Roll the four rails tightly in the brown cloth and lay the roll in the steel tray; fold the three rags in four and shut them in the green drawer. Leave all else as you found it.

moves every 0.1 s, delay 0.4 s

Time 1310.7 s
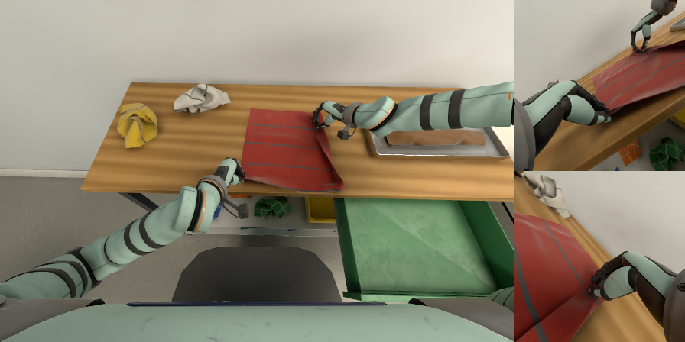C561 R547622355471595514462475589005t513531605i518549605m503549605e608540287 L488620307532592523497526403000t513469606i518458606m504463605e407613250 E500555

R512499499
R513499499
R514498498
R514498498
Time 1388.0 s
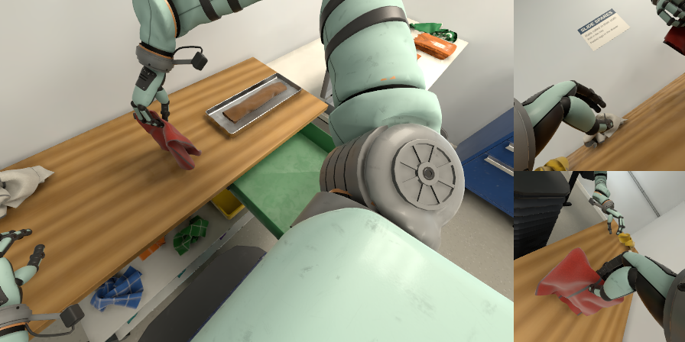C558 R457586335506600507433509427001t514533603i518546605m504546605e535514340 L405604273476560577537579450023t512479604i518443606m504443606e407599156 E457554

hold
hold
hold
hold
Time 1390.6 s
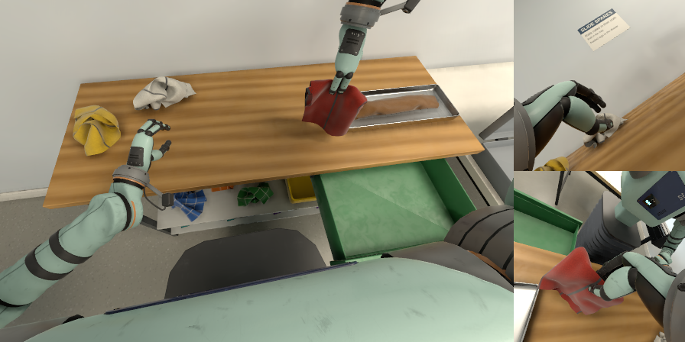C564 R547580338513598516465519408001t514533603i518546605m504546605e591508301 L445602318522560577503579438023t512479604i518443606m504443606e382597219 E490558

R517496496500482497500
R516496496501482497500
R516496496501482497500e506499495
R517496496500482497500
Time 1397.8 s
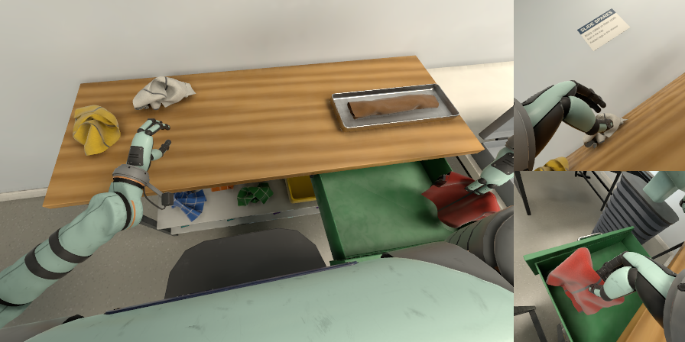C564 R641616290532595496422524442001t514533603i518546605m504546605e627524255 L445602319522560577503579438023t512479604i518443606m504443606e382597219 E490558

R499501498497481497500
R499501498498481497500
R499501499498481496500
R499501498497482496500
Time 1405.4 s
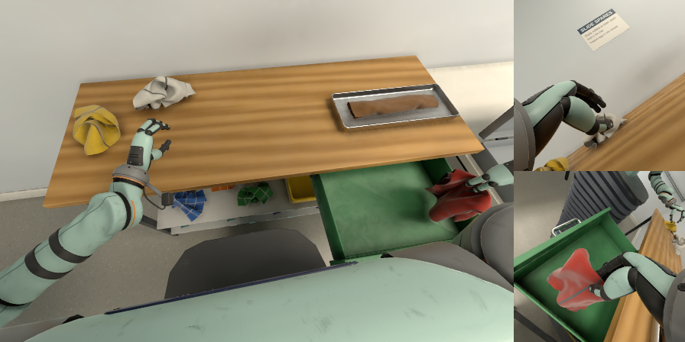C564 R639614290521598503403521485001t513533603i518546605m504546605e627521245 L445602319522560577503579438023t512479604i518443606m504443606e382597219 E490558

hold
R498498498
hold
R499497498
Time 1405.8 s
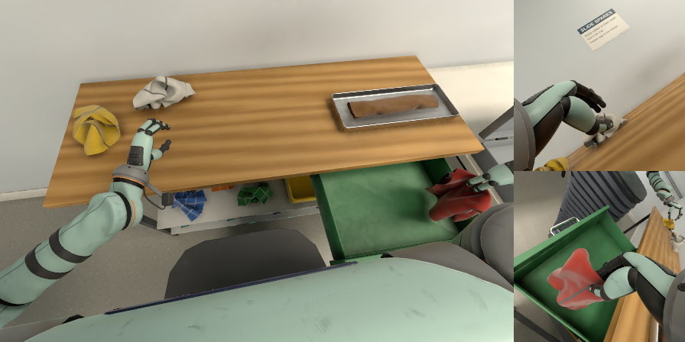C564 R639614290521598503403522486001t513533603i518546605m504546605e627521244 L445602319522560577503579438023t512479604i518443606m504443606e382597219 E490558

hold
R499498499
hold
hold
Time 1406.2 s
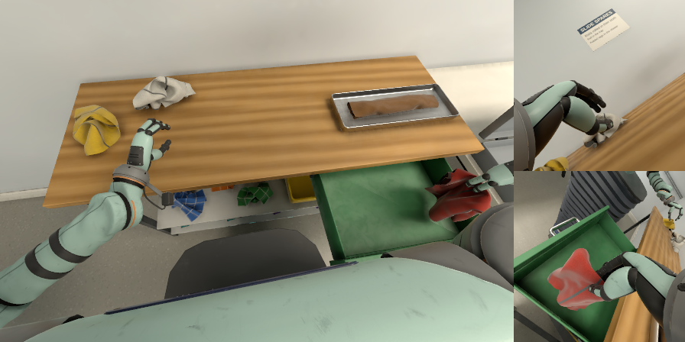C564 R639614290521598503403522486001t513533603i518546605m504546605e627521244 L445602319522560577503579438023t512479604i518443606m504443606e382597219 E490558

hold
hold
hold
hold
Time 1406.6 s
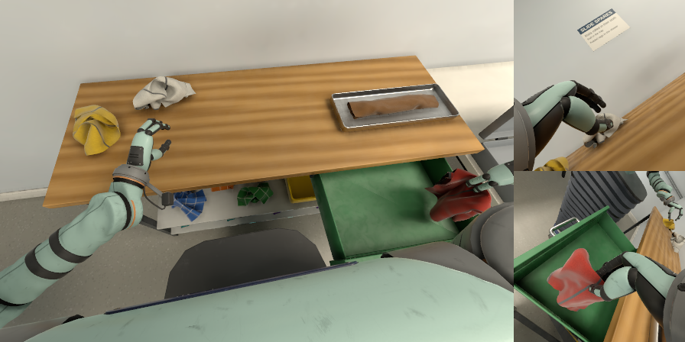C564 R639614290521598503403522486001t513533603i518546605m504546605e627521244 L445602319522560577503579438023t512479604i518443606m504443606e382597219 E490558

hold
hold
hold
hold
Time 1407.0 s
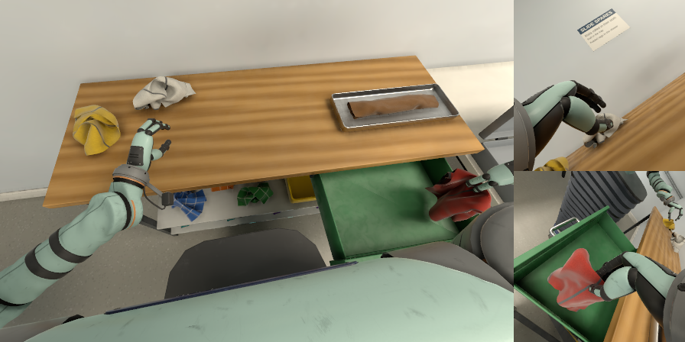C564 R639614290521598503403522486001t513533603i518546605m504546605e627521244 L445602319522560577503579438023t512479604i518443606m504443606e382597219 E490558

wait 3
R501506499501500496500
R502514499502500491500
R503516499502501489500
R501515499502501489500
R493514498501500493500
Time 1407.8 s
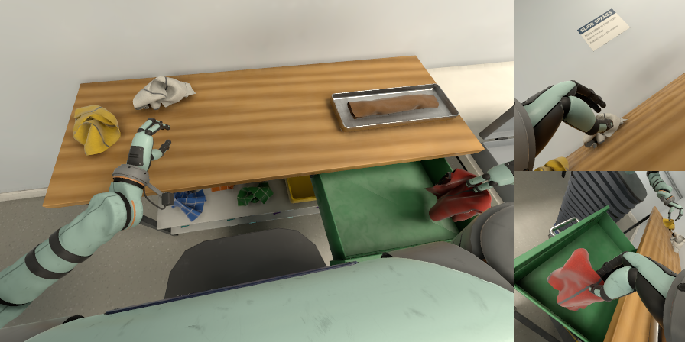C564 R639614290522597503404523486001t513533603i518546605m504546605e627521244 L445602319522560577503579438023t512479604i518443606m504443606e382597219 E490558

R484513497
R481512496
R481512496
R482513496
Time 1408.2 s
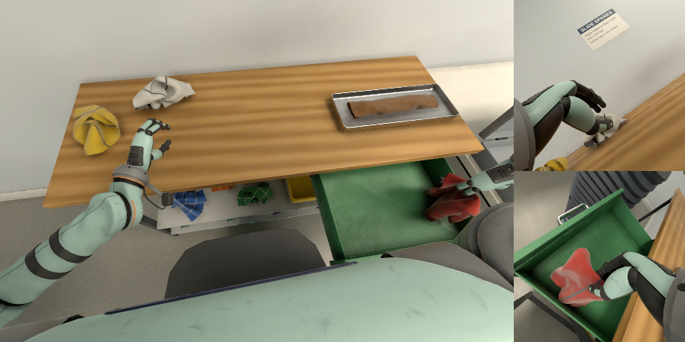C564 R640622290537593505408537487001t513533604i518546605m504546605e627521246 L445602319522560577503579438023t512479604i518443606m504443606e382597219 E490558

R483514496
R485513497
R485513497
R485513497
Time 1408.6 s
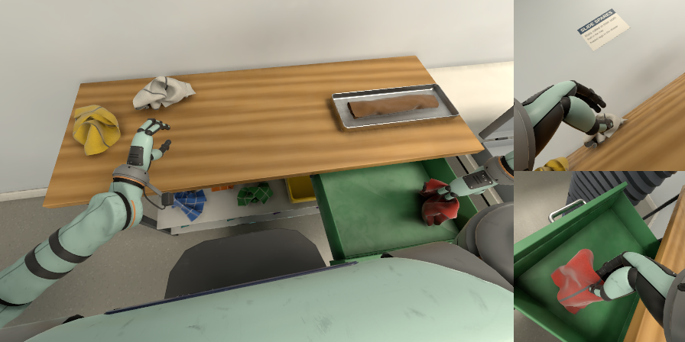C564 R632629289538593505408538487001t513533603i518546604m504546605e627522249 L445601319522560577503579438023t512479604i518443606m504443606e382597219 E490558

R484513497
R484512497
R485512497
R486512497
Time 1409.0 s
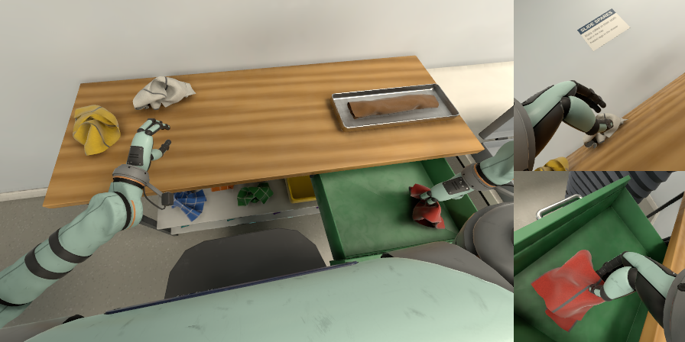C564 R626635288538593505408538487001t513533603i518546605m504546605e627524253 L445602319522560577503579438023t512479604i518443606m504443606e382597219 E490558

R486511497
R486511497
R485512497
R483512496e499511511
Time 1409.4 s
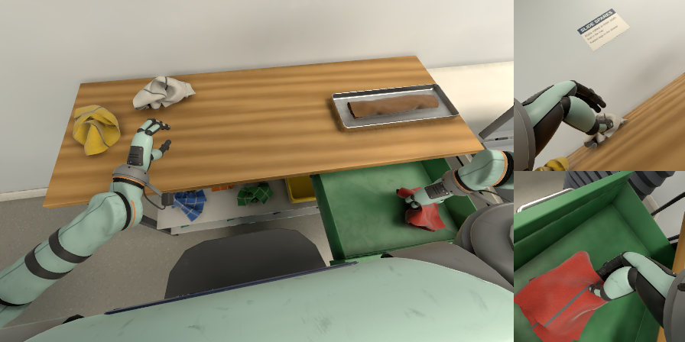C564 R620642287537593505408538487001t513533603i518546605m504546605e627527258 L445601319522560577503579438023t512479604i518443606m504443606e382597219 E490558

R482510496e499510509
R488505497e499506506
R495501499
hold
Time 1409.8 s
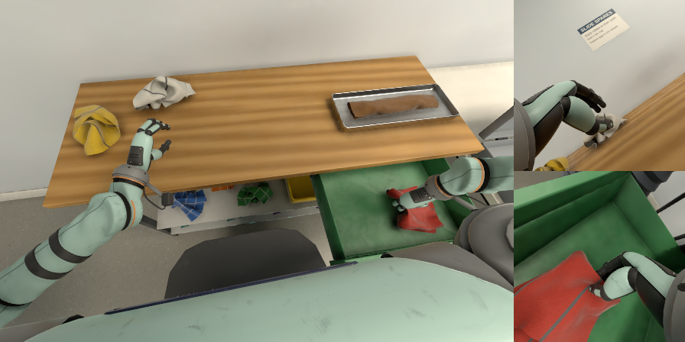C564 R613648286538593505408538487001t513533603i518546604m504546605e627530264 L445602318522560577503579438023t512479604i518443606m504443606e382597219 E490558

hold
hold
hold
R501498500
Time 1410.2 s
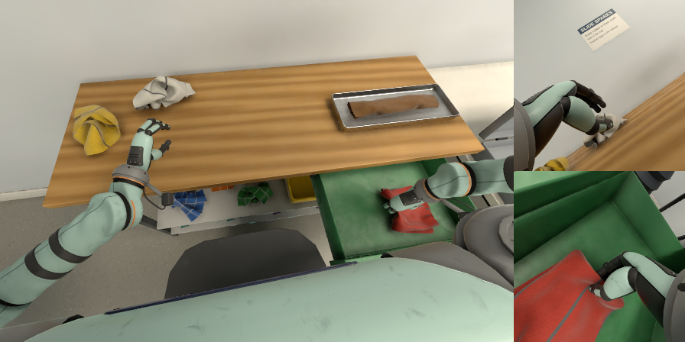C564 R609650286537593505408538487001t513533603i518546604m504546605e626533266 L445601318522560577503579438023t512479604i518443606m504443606e382597219 E490558

R501499500
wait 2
R500498499
hold
R500499499t501512496i499493497m500496498
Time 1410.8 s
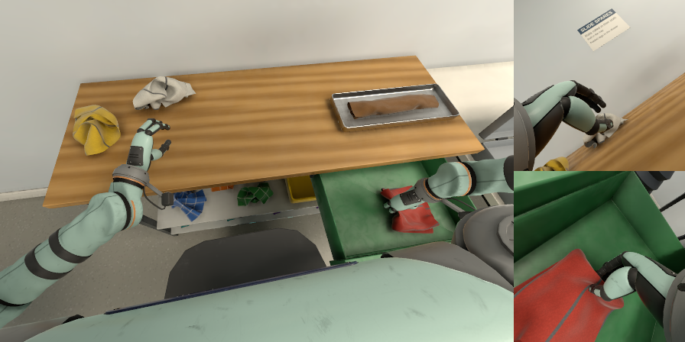C564 R610650286537593505408538487001t513533603i518546604m504546605e626533266 L445601318522560577503579438023t512479604i518443606m504443606e382597219 E490558

R500501499t500505498i499498499m500500499
R498502499t500496501i499505501m500506500
R497501499t500490501i500509501m500509500
R496499499t500491501i500507501m500507500
R495498499t500490500i500509500m500508500
R493497498t500494500i500505500
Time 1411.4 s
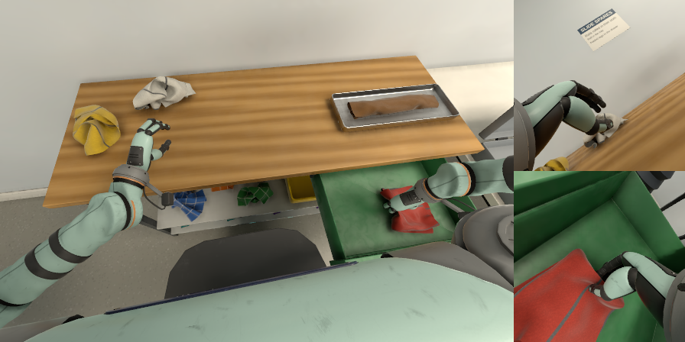C564 R610651286537593505408538487002t513532603i518548605m503548605e626534267 L445601318522560577503579438023t512479604i518443606m504443606e382597219 E490558

R490495497
R488493497
R488493498
R491489499500500502500
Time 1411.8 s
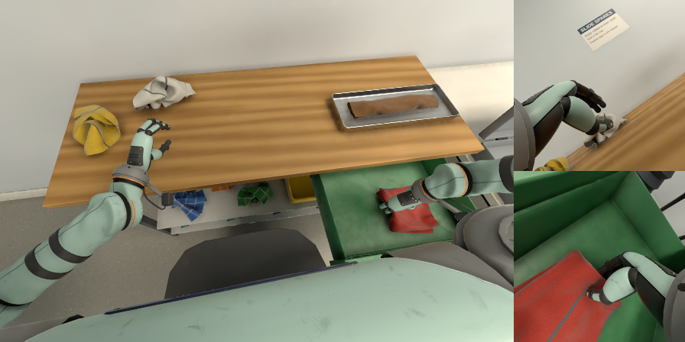C564 R608651286537593506408538487021t513522604i518556605m503556605e626534267 L445601318522560577503579438023t512479604i518443606m504443606e382597219 E490558

R497482499499500505500
R501477500499500508500
R502476501499500509500
R502476502499500509500
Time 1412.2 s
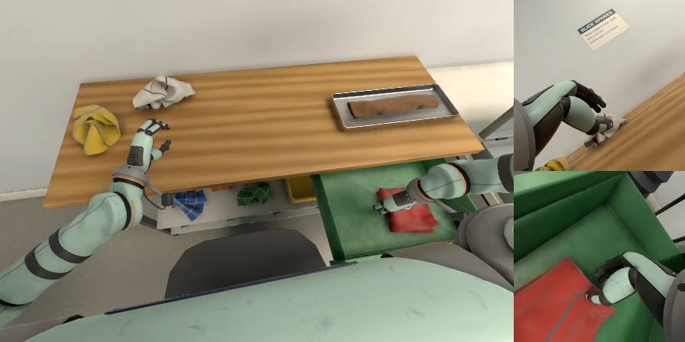C564 R603648285537593505408537487026t513520604i518558605m503559605e626532266 L445602318522560577503579438023t512479604i518443606m504443606e382597219 E490558

R501476502498500510500
R505476503499500509500
R511475504499500507500
R516474504499500506500
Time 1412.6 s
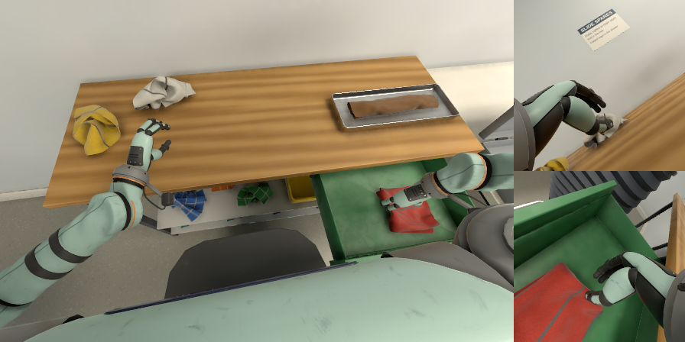C564 R603639286526596504405527487026t513520604i518558605m503559605e627527260 L445601318522560577503579438023t512479604i518443606m504443606e382597219 E490558

R517474504499500506500
R517475505499500506500
R517475505499500506500
R517475505499500505500
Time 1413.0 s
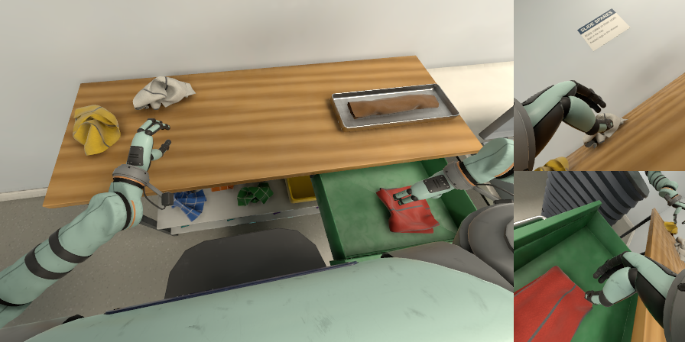C564 R606629287514599502402515486026t513520604i518558605m503559605e627523253 L445602319522560577503579438023t512479604i518443606m504443606e382597219 E490558

R517475505499500505500
R513480503499500504500
R506490501500500502500
hold
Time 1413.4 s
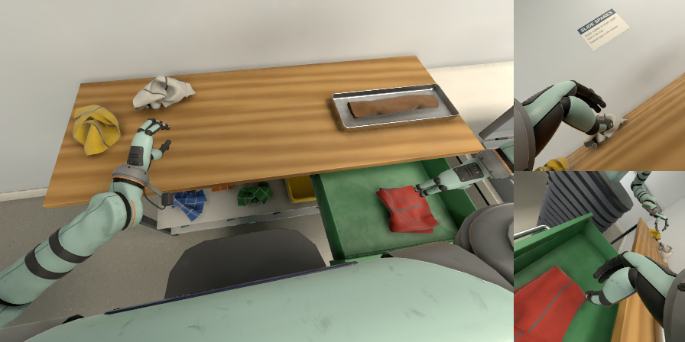C564 R614618290505600501401505486026t513520604i518558605m503559605e627520248 L445602319522560577503579438023t512479604i518443606m504443606e382597219 E490558

hold
hold
B500504500
B500516500
